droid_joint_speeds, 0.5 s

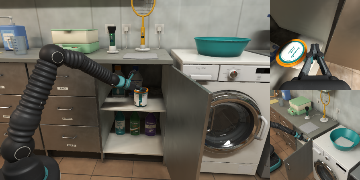R joints 38 24 100 -111 24 -57, 588 -525 637, 42 -81 -40, -89 -46 0, 0. Torso joints 92. Camera -514 -546 1035, 94 7 -34, 7 -100 0

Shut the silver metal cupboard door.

[0.21, -0.15, -0.08, 0.72, 0.18, -0.30, 1.00, 0.000]
